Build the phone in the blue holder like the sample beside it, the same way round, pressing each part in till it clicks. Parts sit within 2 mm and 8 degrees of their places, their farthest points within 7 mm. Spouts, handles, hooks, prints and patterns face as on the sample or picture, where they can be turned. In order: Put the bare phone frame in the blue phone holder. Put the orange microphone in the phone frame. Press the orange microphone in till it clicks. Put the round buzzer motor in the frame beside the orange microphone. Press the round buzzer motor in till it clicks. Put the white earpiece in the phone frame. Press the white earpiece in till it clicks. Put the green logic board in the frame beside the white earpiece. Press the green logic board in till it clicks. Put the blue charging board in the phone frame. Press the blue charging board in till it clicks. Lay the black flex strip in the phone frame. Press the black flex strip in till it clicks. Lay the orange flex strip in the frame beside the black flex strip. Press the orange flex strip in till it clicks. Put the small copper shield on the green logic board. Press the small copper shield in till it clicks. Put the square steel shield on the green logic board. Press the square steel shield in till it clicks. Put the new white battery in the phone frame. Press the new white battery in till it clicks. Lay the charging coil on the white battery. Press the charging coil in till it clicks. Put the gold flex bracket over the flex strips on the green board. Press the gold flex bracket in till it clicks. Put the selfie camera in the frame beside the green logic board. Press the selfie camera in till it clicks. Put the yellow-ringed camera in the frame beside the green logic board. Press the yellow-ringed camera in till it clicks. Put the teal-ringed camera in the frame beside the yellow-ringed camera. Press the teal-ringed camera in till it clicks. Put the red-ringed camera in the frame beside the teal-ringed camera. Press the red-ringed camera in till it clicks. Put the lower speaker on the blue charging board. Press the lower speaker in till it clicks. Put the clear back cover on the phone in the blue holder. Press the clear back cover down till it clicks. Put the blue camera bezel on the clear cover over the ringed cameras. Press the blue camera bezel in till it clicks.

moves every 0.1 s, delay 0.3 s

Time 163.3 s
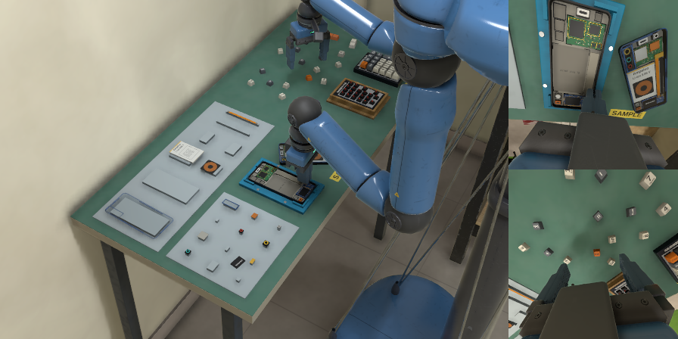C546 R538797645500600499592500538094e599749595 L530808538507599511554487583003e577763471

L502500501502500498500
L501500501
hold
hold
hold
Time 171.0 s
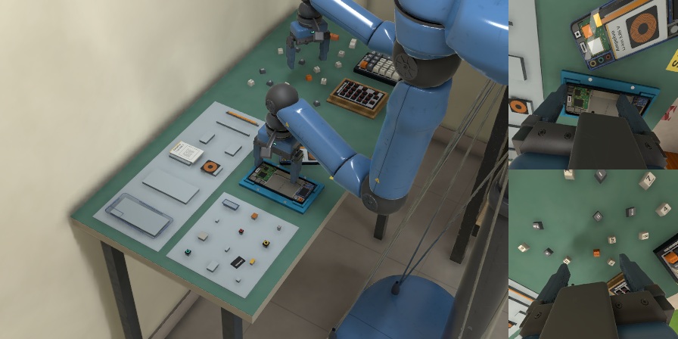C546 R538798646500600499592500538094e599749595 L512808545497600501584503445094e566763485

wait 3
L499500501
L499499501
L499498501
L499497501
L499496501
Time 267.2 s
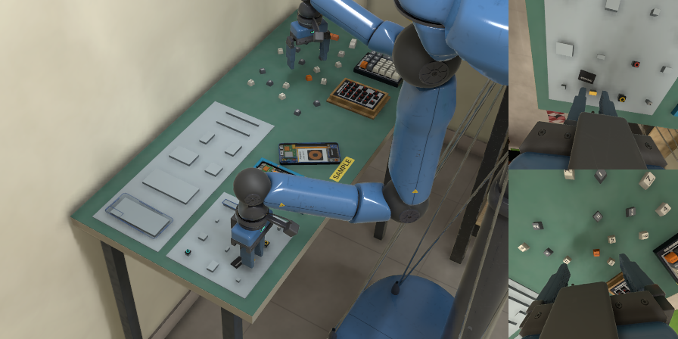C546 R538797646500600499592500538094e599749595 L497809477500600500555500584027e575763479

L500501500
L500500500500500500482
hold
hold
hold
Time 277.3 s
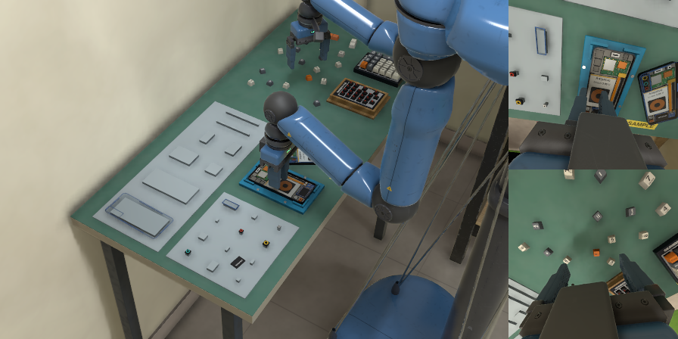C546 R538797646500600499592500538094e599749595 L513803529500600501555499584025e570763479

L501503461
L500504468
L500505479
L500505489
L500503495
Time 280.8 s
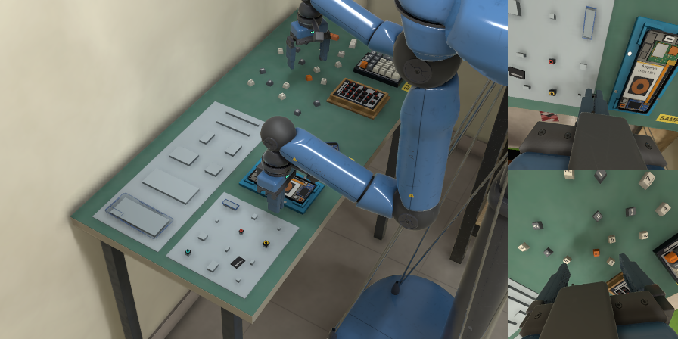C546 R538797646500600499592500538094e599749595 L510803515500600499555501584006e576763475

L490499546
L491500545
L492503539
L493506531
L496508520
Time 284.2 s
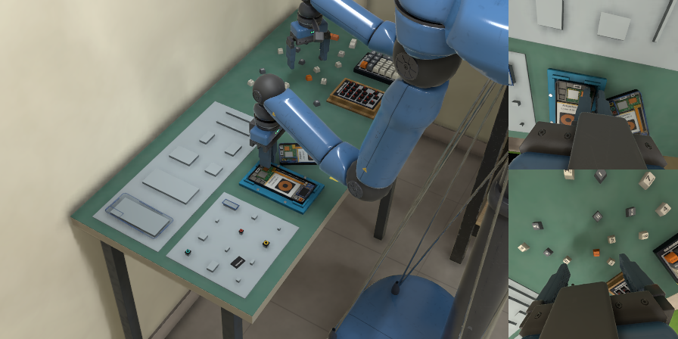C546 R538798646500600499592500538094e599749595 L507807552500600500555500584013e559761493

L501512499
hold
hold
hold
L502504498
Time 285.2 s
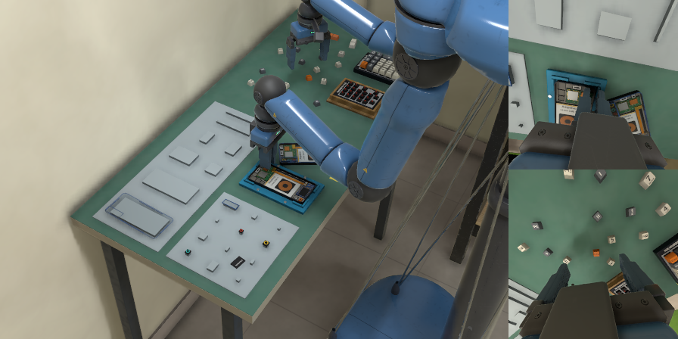C546 R537798646500600499592500538094e599749595 L507807552500600500555500584015e559762492

L499496459
L499499454500499500504
L499501452
L499500451
L499500451
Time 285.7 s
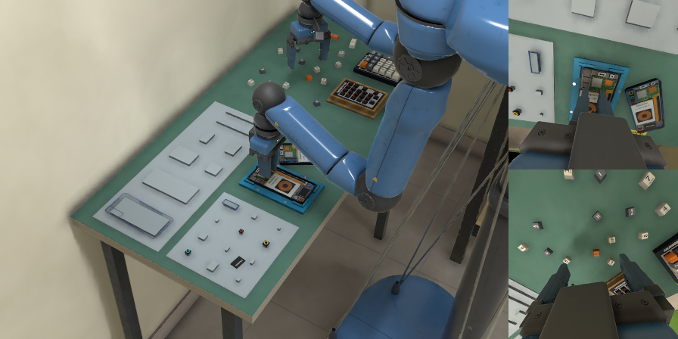C546 R538797646500600499592500538094e599749595 L507803537500600500555500584018e564763485

L499500452499500500505
L499500452
L499501453
L498502458
L498504466
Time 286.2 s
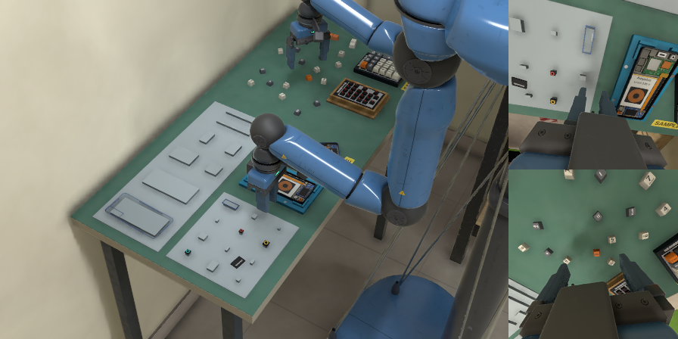C546 R538797646500600499592500538094e599749595 L505803508501600501554499584027e577763476

L499505478
L500505488
L500503495
hold
hold
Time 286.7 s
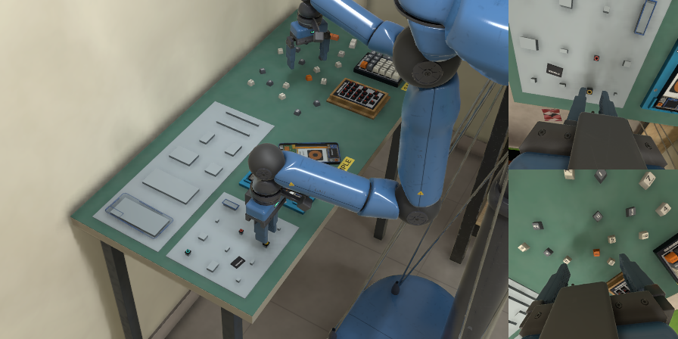C546 R538797646500600499592500538094e599749595 L504805490501600500554499584027e582762477

hold
hold
L500503500
L500507500
L500508500500501500500
L500508500
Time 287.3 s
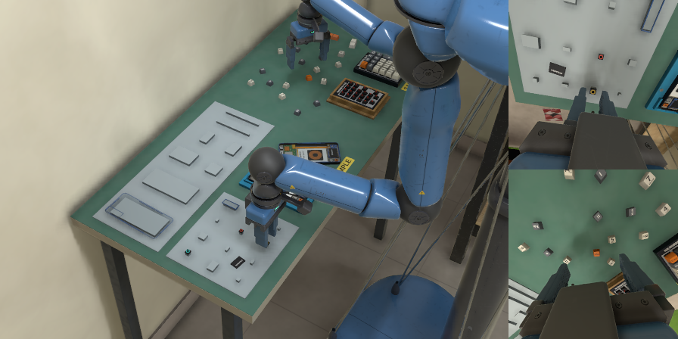C546 R538798646500600499592500538094e599749595 L504806489500600500554500584027e582762477

L500505500
L501502500
hold
L500500499
L500500499500500500482
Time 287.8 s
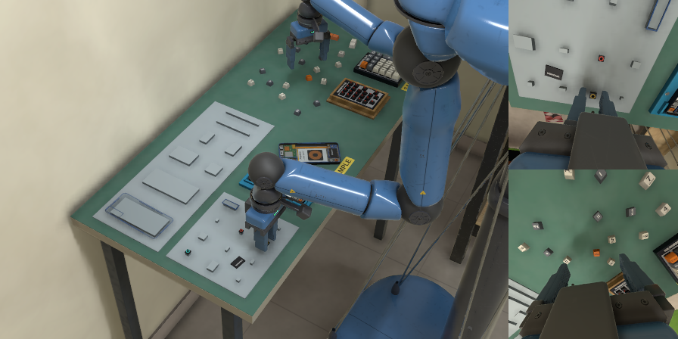C546 R538798646500600499592500538094e599749595 L504809489500600500555500584027e582762477

L500500500
hold
hold
hold
hold
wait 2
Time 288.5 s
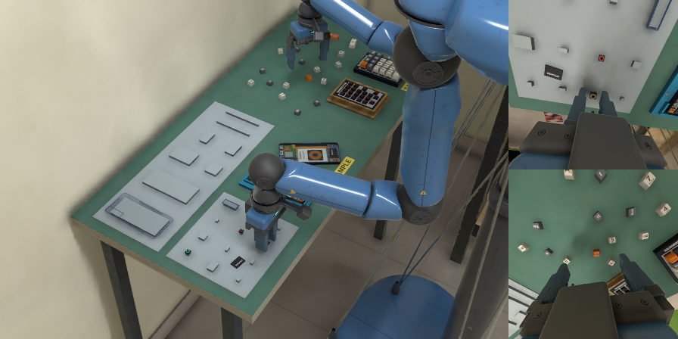C546 R538798646500600499592500538094e599749595 L504810489500600500555500584027e582762477

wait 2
L500500500500500500497
L500500500500500500497
L500500500500500500497
L500500500500500500497
L500500500500500500497
L500499500500500500497
L500497500500500500497
L500494501500500500497
L499490505500500500497
L498487512500500500497
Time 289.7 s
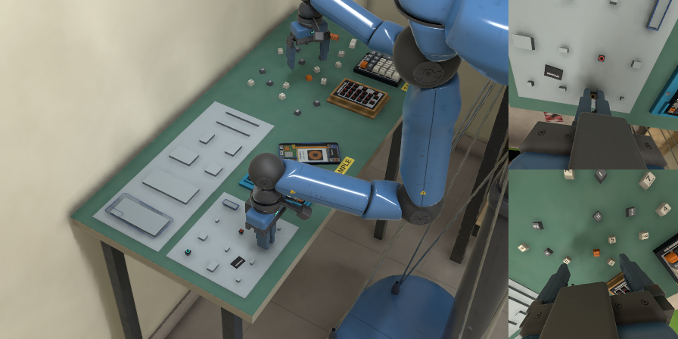C546 R538798646500600499592500538094e599749595 L504810489500600500555500584012e582762477

L497488522500500500497
L495492532500500500497
L494496540500500500497
L493499545501500500497
L492499548501500500497
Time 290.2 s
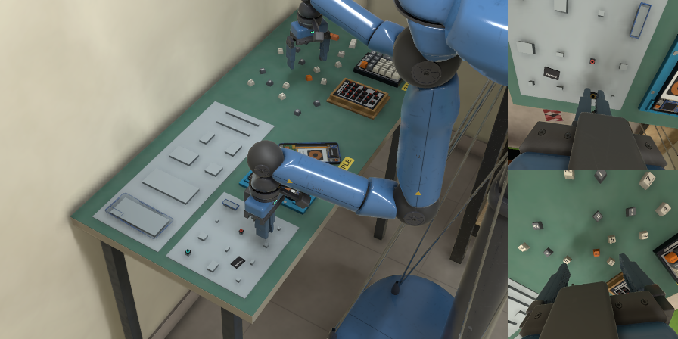C546 R538797646500600499592500538094e599749595 L503804496500600499555500584012e578763477

L492500548501500500497
L493500548501500500497
L493500547500500500497
L493503541500500500497
L495507532501500500497
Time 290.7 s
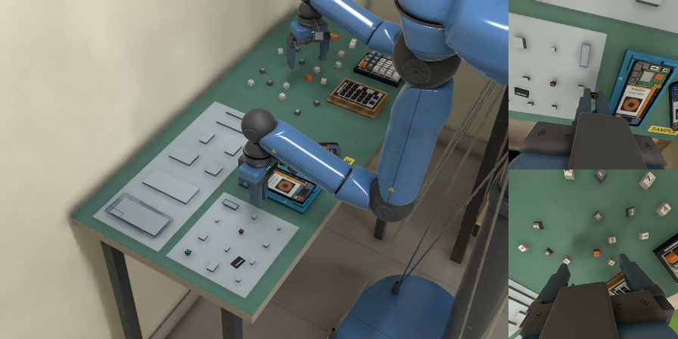C546 R538798646500600499592500538094e599749595 L500803519500600499555500584012e568763481

L497508521501500500497
L498507511501500500497
L499506504501500500497
L500504501501500500497
L500501500500500500497
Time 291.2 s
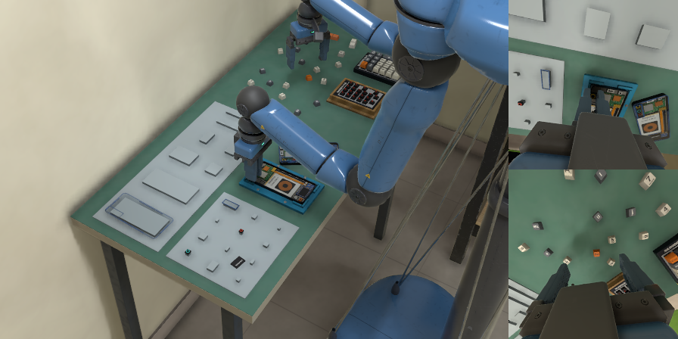C546 R538798646500600499592500538094e599749595 L498806539500600499555501584012e558762489

L500500500500500500497
L500500500500500500497
L500500500500500500497
L500500500500500500497
L500499500500500500497
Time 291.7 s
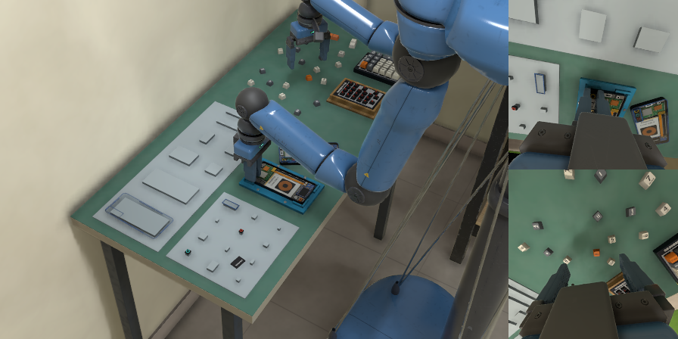C546 R538798646500600499592500538094e599749595 L497808541500600500555500584012e558761490

L500499499500500500497
L500500499500500500497
hold
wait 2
L501499501
hold
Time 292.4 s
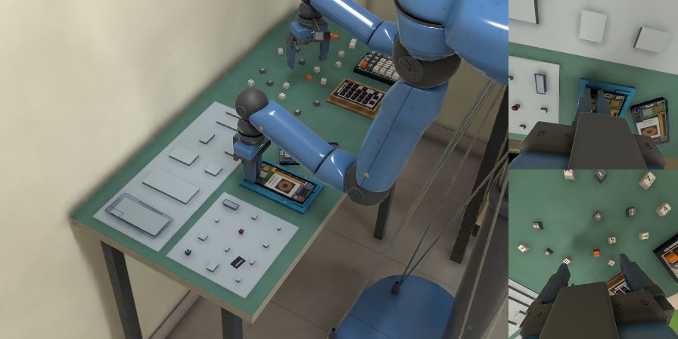C546 R538798646500600499592500538094e599749595 L497808540501600500555500584012e558761490

hold
hold
L500500500500500500510
L500500499500500500507
hold
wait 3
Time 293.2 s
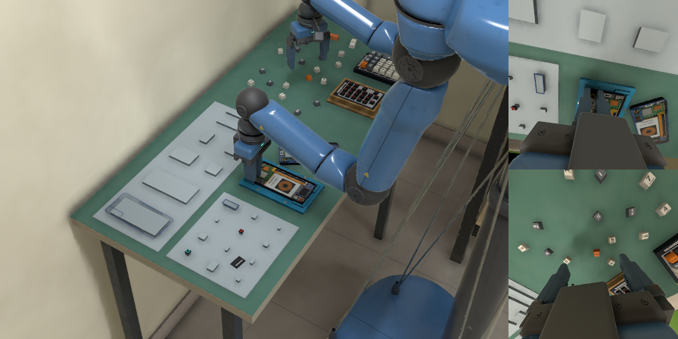C546 R538798646500600499592500538094e599749595 L498808541501600500555500584014e558761490

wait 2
L501498501
L502497502
L506497504
L510499506
L508500504
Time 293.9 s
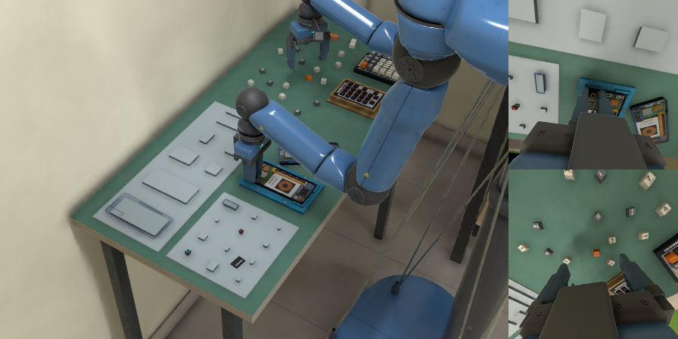C546 R538798646500600499592500538094e599749595 L498808541501600500555500584019e558761490

L504501502
L502502501
L501503500
L500506499
L500508499
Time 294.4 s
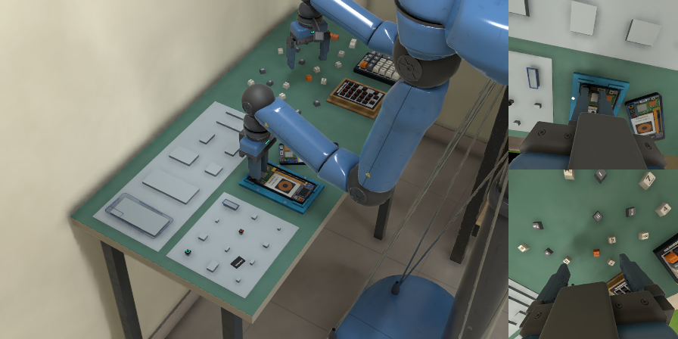C546 R538798646500600499592500538094e599749595 L501807543500600500555500584019e559762490

L501510499500500500500
L501511499
L501512499
hold
hold
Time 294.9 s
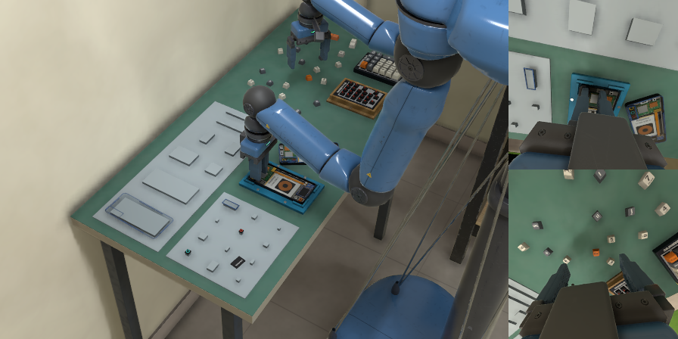C546 R538797646500600499592501538094e599749595 L501808543499600500555500584019e559762489

L501504499
L500496498
L498491494
L494488490500500500503
L489489481500500500500
L484492473
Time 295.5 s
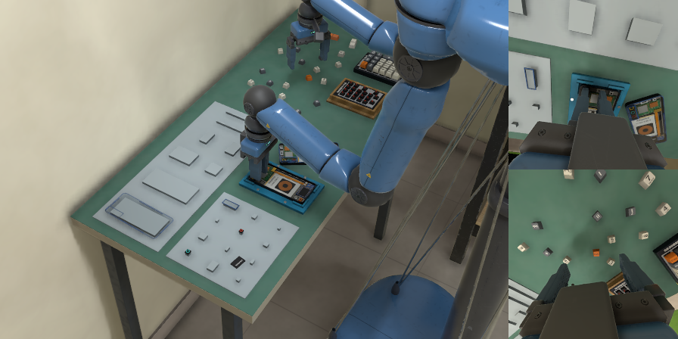C546 R538798646500600499592500538094e599749595 L501808543500600499555501584019e559762489

L478496466500499500500
L474499462500499500500
L473500461500499500500
L474500461
L475500461500499500503
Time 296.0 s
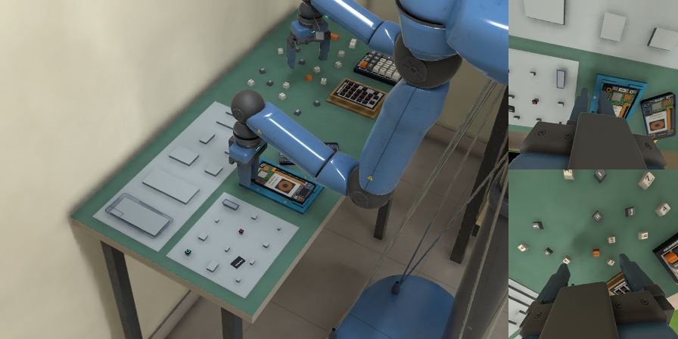C546 R538797646500600499592501538094e599749595 L493803531500600500554500584022e558762487

L474499460
L474499460
L474500461
L473500461499499501500
L474500462
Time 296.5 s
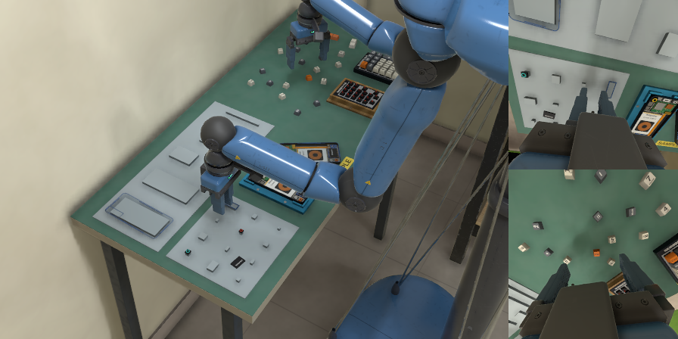C546 R538797646500600499592500538094e599749595 L478803509501600501553499585025e552761485

L478502466
L483504473
L488504482
L494504490
L498502496
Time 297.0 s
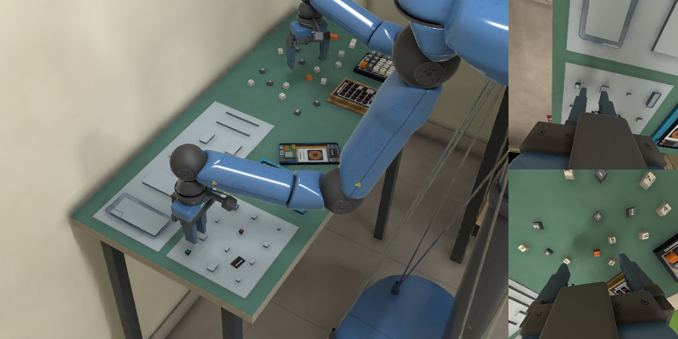C546 R538798646500600499592500538094e599749595 L464804488500600500552499585025e542758481

hold
hold
hold
L500500500
hold
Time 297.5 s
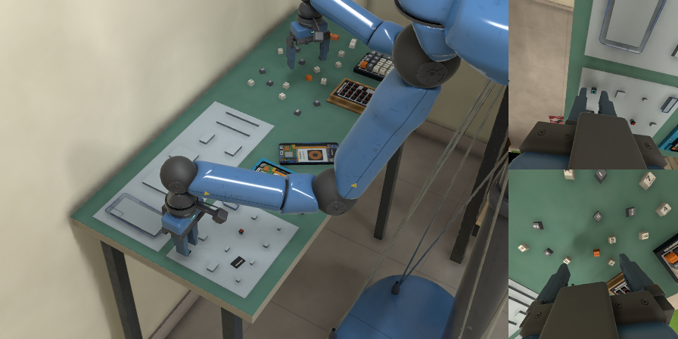C546 R538798646500600499592500538094e599749595 L460806483500600500552500585025e539757480

hold
L500503501500501500500
L500507501500503500500
L501509500
L501508500
L500505500
L500502500
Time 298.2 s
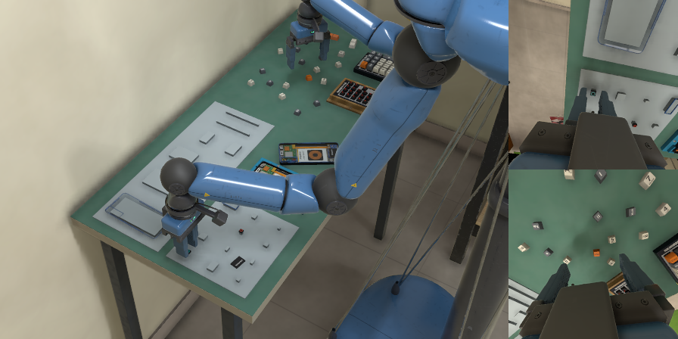C546 R538798646500600499592500538094e599749595 L460808483500600500554500584025e539757480

hold
L500500500500500500483
hold
hold
hold
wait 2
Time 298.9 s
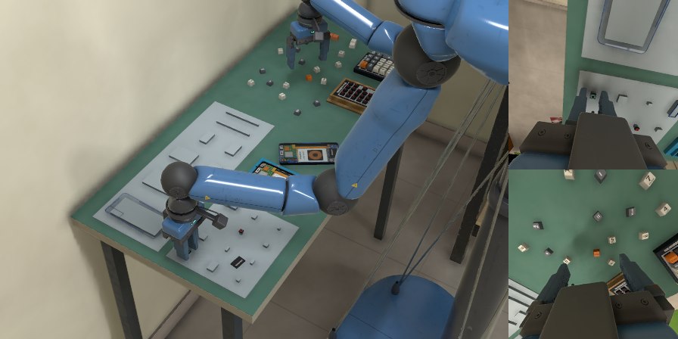C546 R538798646500600499592500538094e599749595 L460810483500600500554500584025e539758480

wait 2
L500497500
L501494501
L504490505
L508487510
L514488520
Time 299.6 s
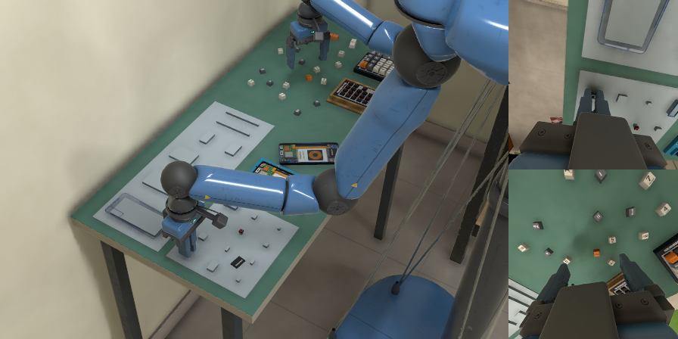C546 R538798646500600499592500538094e599749595 L460809483500600500554500584010e539758480

L520491529
L526495537
L529498541
L530500543
L530500543
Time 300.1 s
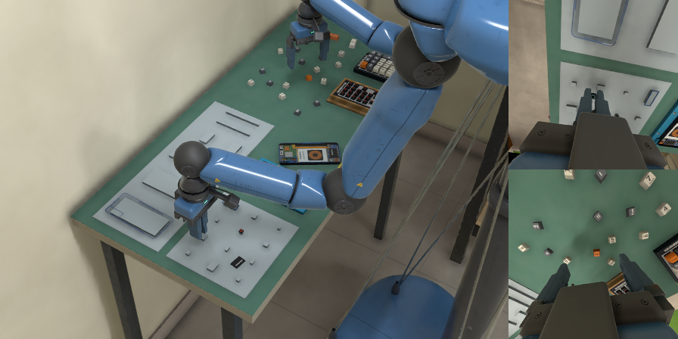C546 R538798646500600499592500538094e599749595 L467803494500600500554500584010e544759482

L530500542
L530500543
L530500543
L529501542
L525504537
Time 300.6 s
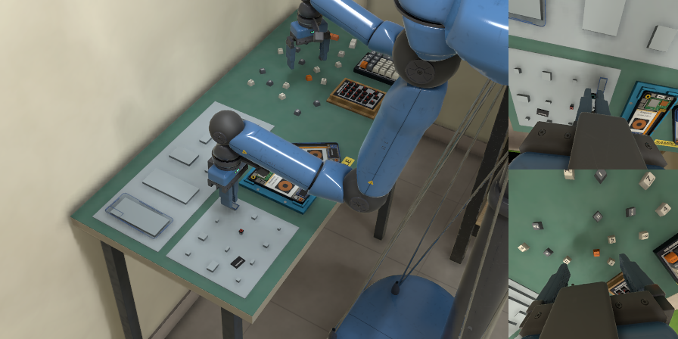C546 R538798646500600499592500538094e599749595 L485803517500600499554501584010e555762485

L520507530
L514509519
L507508510
L503506505
L501504502
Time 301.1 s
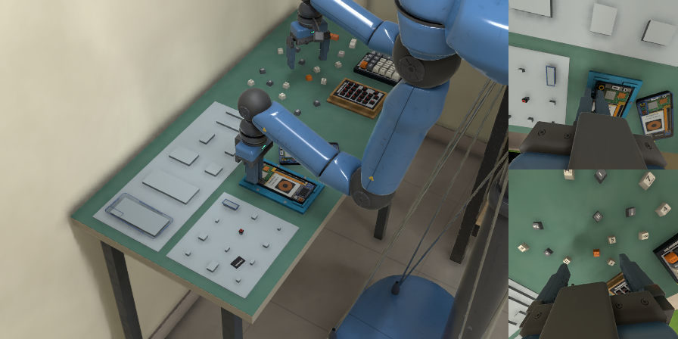C546 R538798646500600499592500538094e599749595 L499805537500600499554501584010e560762487

hold
hold
hold
hold
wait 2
L500500499
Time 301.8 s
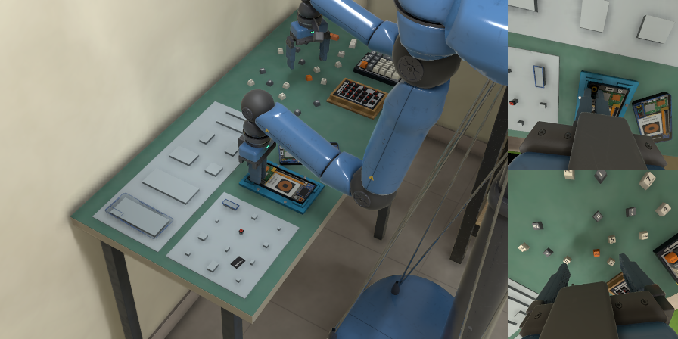C546 R538798646500600499592500538094e599749595 L500808539500600500554500584010e560762487

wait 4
L501499500500501500500
hold
hold
L500500500
hold
hold
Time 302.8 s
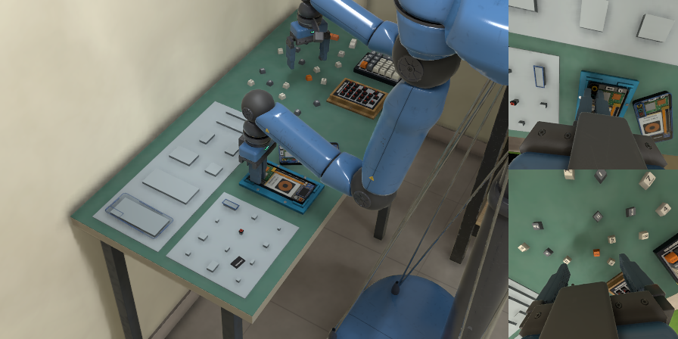C546 R538798646500600499592500538094e599749595 L501808539500600500555500583010e561762487

L500500500500500500507
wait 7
L501498500
L503497501
L507498503
L510499505
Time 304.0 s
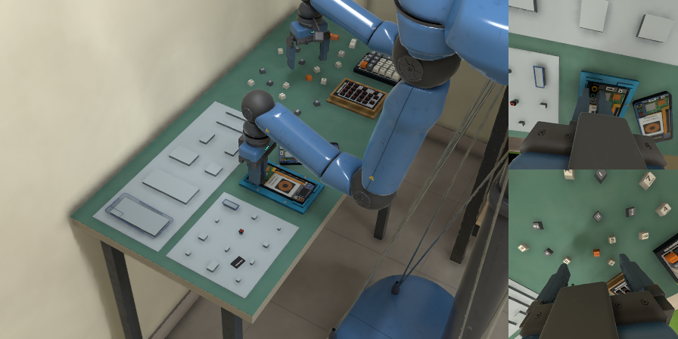C546 R538798646500600499592500538094e599749595 L500808539500600500555500583017e560762487

L507500504
L503501502
L501502501
L501503500
L501505499
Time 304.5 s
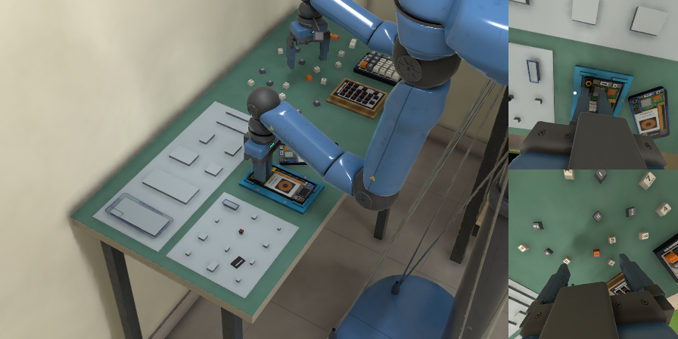C546 R538798646500600499592500538094e599749595 L504807540500600500555500583017e562762487

L501507499
L501510499
L501511499
L501512499
hold
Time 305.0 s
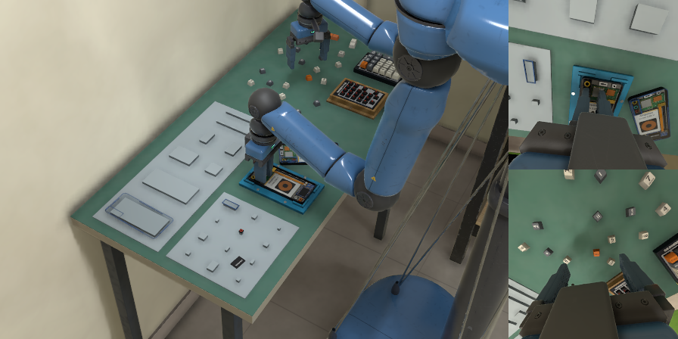C546 R538797646500600499592501538094e599749595 L504808541499600500555500583017e562762487

hold
L501504499
L500496498500500498503
L499491493
L497487487500500499505
